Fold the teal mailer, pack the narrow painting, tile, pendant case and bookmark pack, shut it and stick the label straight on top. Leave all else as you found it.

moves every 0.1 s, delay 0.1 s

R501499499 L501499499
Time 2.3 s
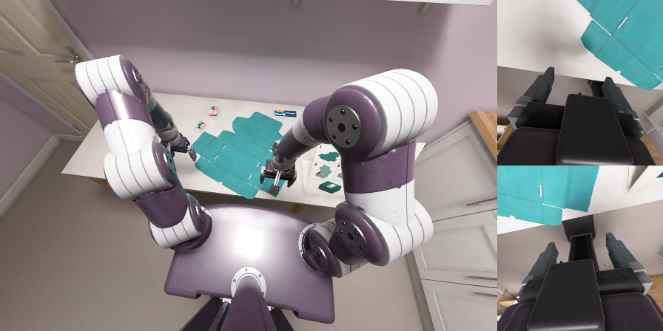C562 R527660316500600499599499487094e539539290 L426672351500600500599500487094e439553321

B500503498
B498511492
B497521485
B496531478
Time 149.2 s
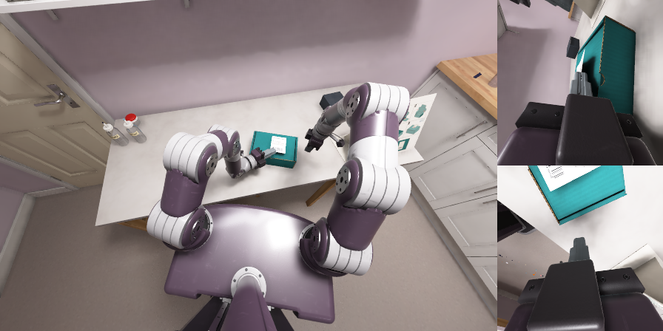C562 R569677368491600503536500593000e565566321 L531685372581517557495597477000e480608329

R474503544502488502500
R464509533502490502500
R456514522502494502500
R451517514501497501500
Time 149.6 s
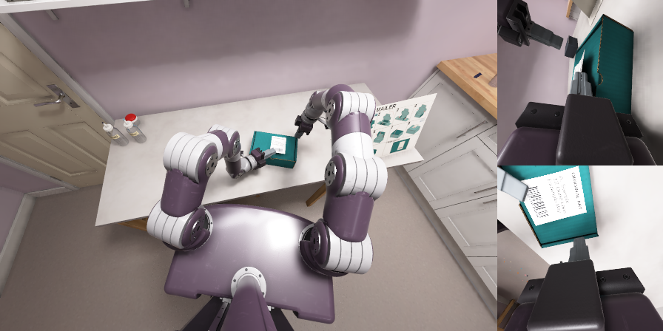C563 R557679386487599502520500598000e559579330 L531686372581519556495597476000e480608328

R453518509
R471517505
R491515501 L500500499
R500511499
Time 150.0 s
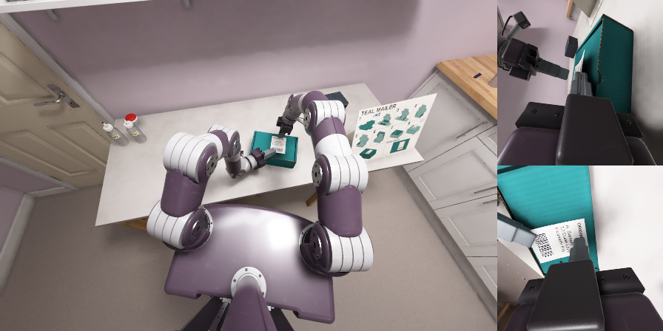C563 R540687391487599502517500599000e550588334 L531686372581518556495597476000e481608328

R501507499
R500505499
R499504499
R499503499
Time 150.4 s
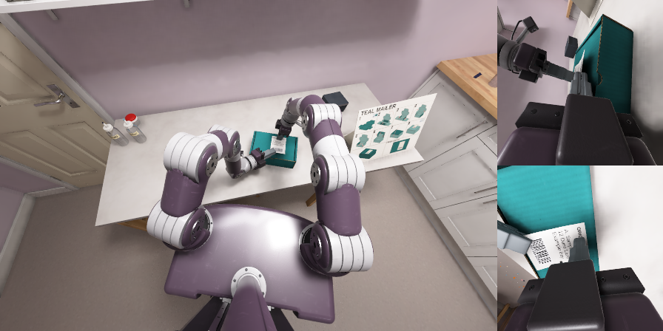C563 R539691391486599502517500599000e549591334 L531686372581518556495597476000e480608328

hold
hold
L499497499500500500514
L499495498499500500512
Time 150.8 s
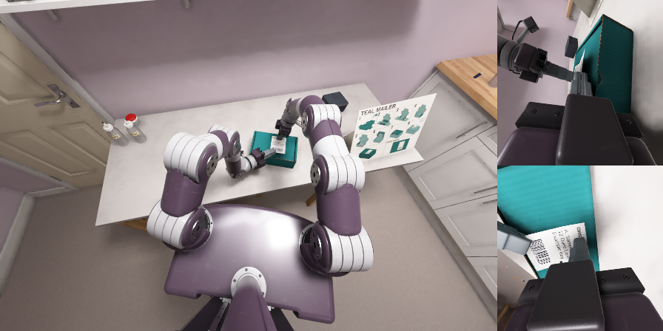C562 R539691392487599503517500598000e549591335 L531686372581518556495597476000e481608329

L496496494498500500500
L492497491497500500500
L486498488496500500500
R500502499 L479497487496499501500
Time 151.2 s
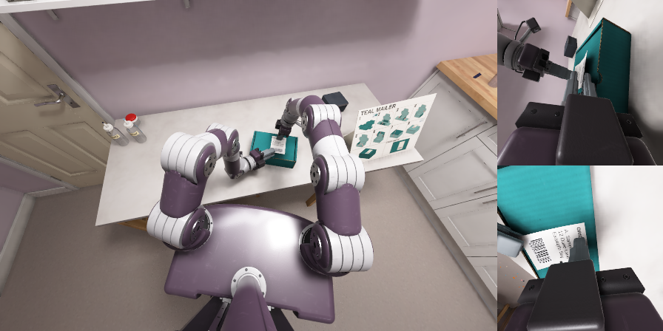C562 R539691392487599503517500598000e549592335 L529685370580520556495596473012e480605329

R499497498 L467494494496495505500
R499493494 L457491502496491508500
R497494486 L454488506497490509500
R496499478 L454487507498489510500
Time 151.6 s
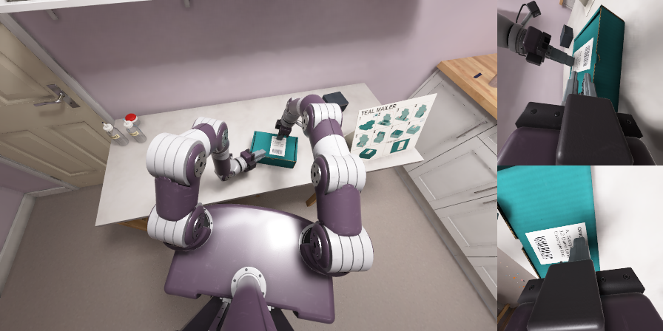C563 R539690390486599503517500598000e549589333 L515683367574529560490594466012e471597327

R497504483 L454486509498488510500
R499507494 L454486511497488510500
R500506499 L454485512497489510500
R500502499 L453485513497488510500
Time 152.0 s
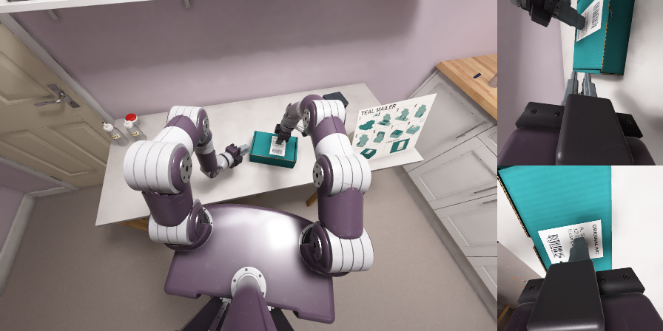C562 R538691385486599503517499598000e549586333 L495677371558542570483590460012e461584326

R500498498 L454485513497488510500
R500494495 L457485511497489510500
R498494485 L474490506498493506500
R496498478 L491496501
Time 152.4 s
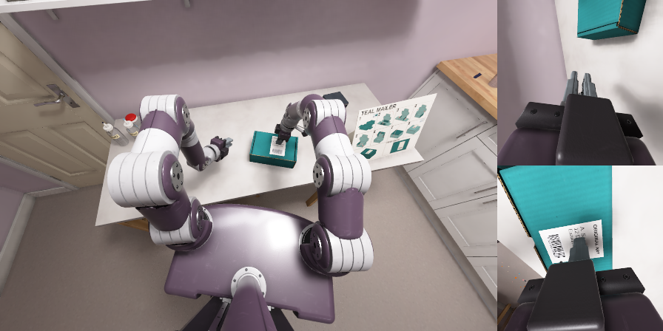C563 R538690384486599502517500598000e549585331 L475671375539552576478585453012e453572320

R497504484 L498498500500499501500
R499508495
hold
hold
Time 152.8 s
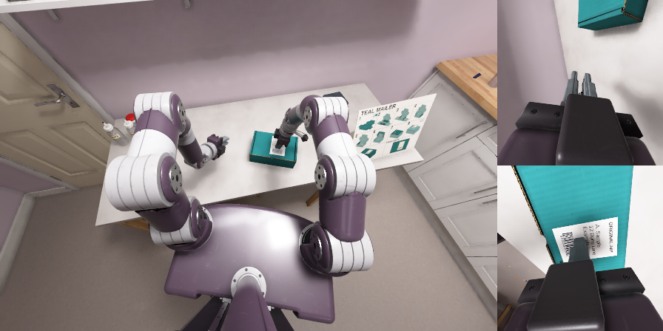C562 R537691378487599503517500598000e548582330 L472670376536554576477584451012e453571320

R500498498
R500494495
R498494486
R496498478
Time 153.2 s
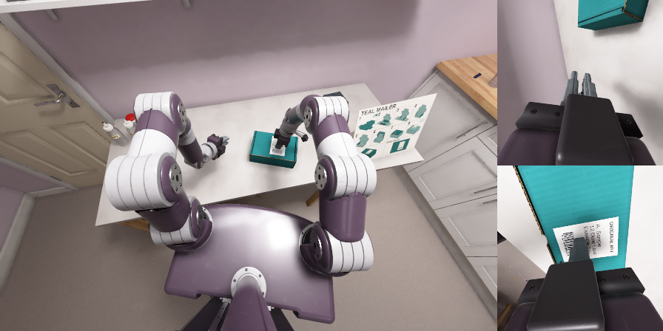C563 R537691377487599502517500598000e548580329 L472670376536554576477584451012e453571319

R497504483
R499508494
R500506499
R501502500
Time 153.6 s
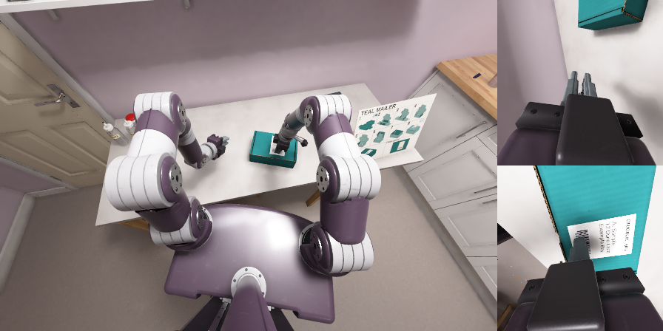C562 R536691371487599503517500598000e547578328 L472670376536554576477584451012e453571320

R501493500
R501484500
R500486499
R500494498
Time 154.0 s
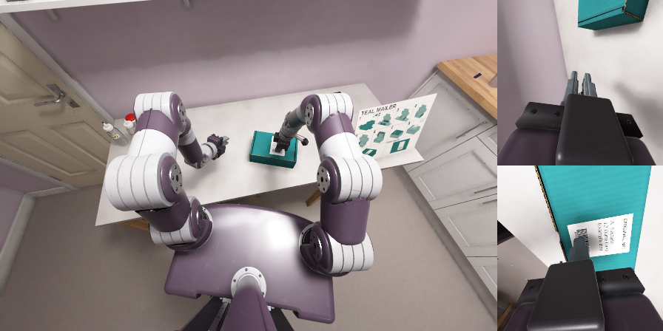C563 R536688371487599503517500598000e547576326 L472670376536554576477584451012e453571319

hold
hold
R506481494500500500540 L501499499500500500538
R513466486500500500540 L501499499
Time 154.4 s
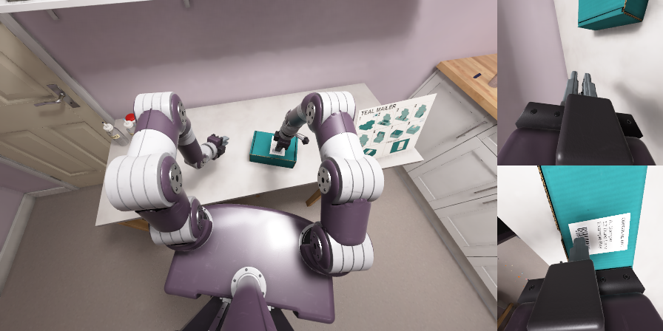C562 R536687371487599503517500598000e547575326 L472670376536554576477584451012e453571320

R523471476500500500531
R532484468
R536492464
R536495464
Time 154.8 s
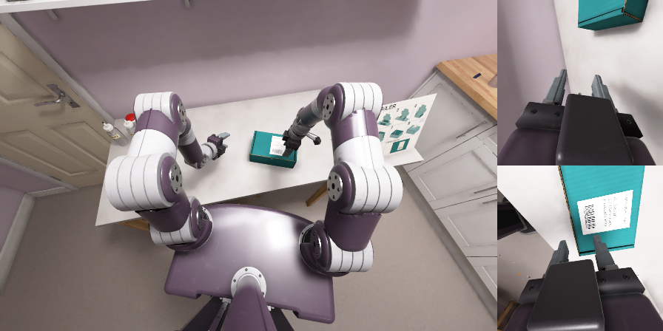C562 R546676362486599503517499598049e553563319 L473670376536554576477584451050e453571320

R536495464
R536495463
R536495463
R536495463
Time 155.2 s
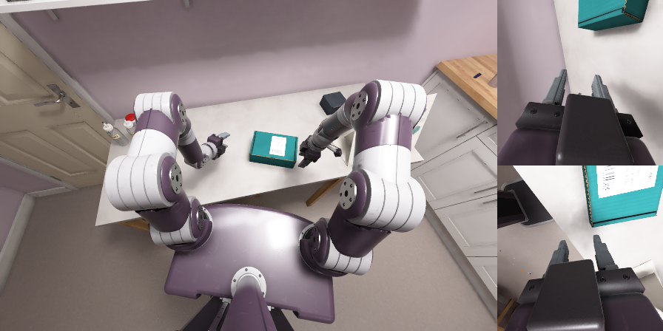C562 R561674347486599503518499598049e563556310 L473670376536554576477584451050e453571320

R537496462
R534496465
R521497478
hold
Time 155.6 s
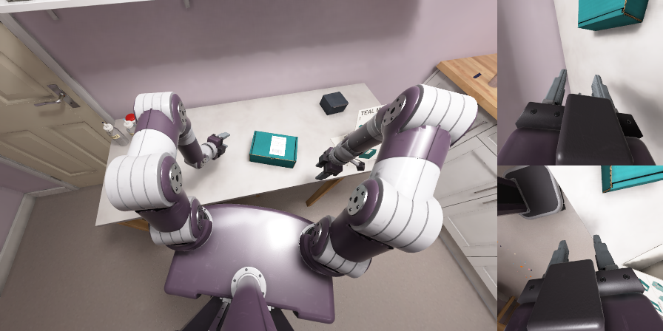C562 R577672332485599504517499598049e572552301 L472670376536554576477584451050e453571320

R500500498
hold
hold
hold
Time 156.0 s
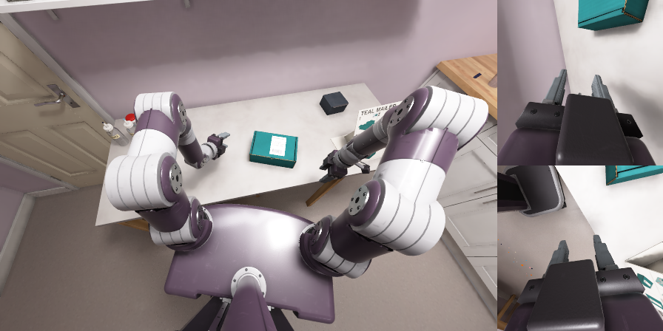C562 R579672330486599503517500598049e573552300 L473670376536554576477584451050e453571320

L500499498
hold
hold
L499499499
hold
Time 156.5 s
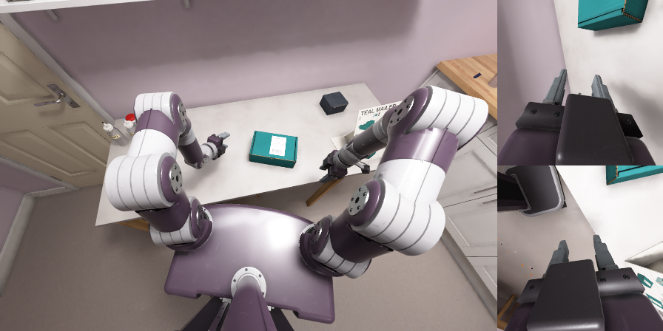C562 R579672330486599503517500598049e573552300 L472670376536554576477584451050e453571320

R499499498
hold
R500499499 L500499499
hold
hold
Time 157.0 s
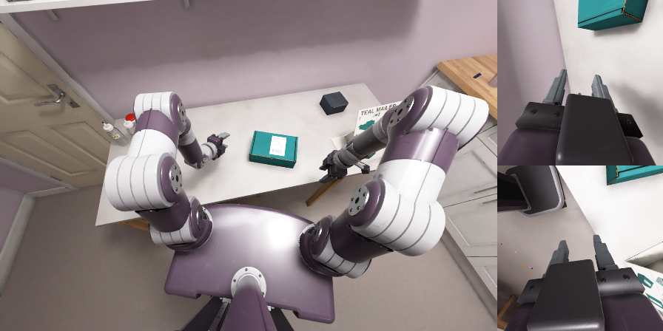C562 R579672330486599503517500598049e573552300 L472670376536554576477584451050e453571320

hold
hold
hold
hold
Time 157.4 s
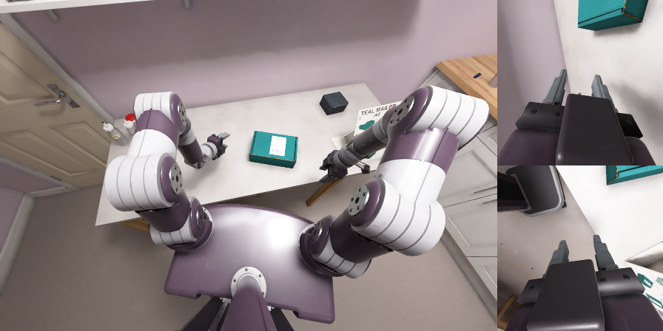C562 R579672330486599503517500598049e573552300 L472670376536554576477584451050e453571320

hold
hold
hold
hold
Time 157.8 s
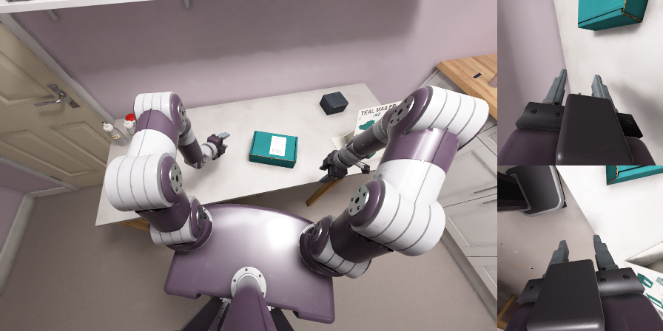C562 R579672330486599503517500598049e573552300 L472670376536554576477584451050e453571320

done
